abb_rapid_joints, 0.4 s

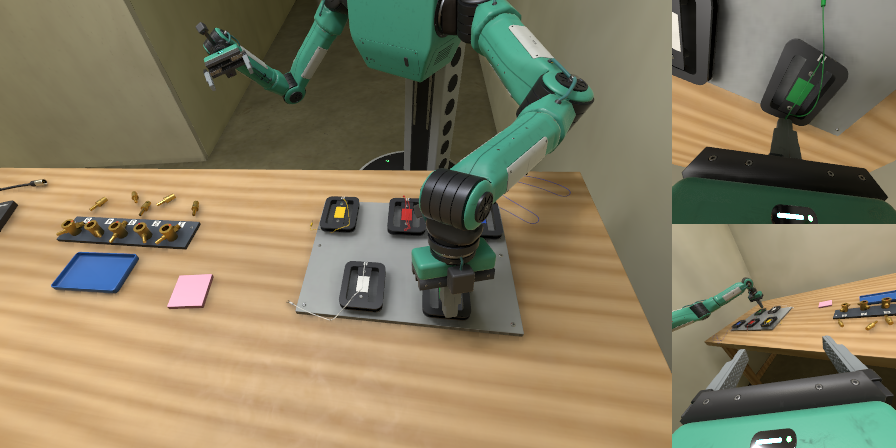R joints 25 29 7 114 -85 77 -26, 574 -232 184, 40 90 -16, 90 -42 -15, 110. L joints 78 52 -65 55 -116 89 51, 729 613 58, 16 19 -97, -78 62 -1, 0. Torso joints 497. Camera 1005 723 586, -40 -55 -74, -71 70 -13
T_ROB_R: MoveAbsJ [25.0,28.7,7.5,114.1,-85.3,77.2,-26.2], vmax, fine, tool0;
T_ROB_R: g_MoveTo 110.0;
T_ROB_L: MoveAbsJ [78.0,52.4,-64.8,55.4,-116.4,88.9,51.3], vmax, fine, tool0;
T_ROB_L: g_MoveTo 0.0;
Set_torso [497.0];

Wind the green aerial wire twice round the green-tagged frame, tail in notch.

T_ROB_R: MoveAbsJ [25.0,28.7,7.5,114.1,-85.2,77.2,-26.2], vmax, fine, tool0;
T_ROB_L: MoveAbsJ [77.9,52.6,-64.8,56.0,-116.7,88.6,51.6], vmax, fine, tool0;
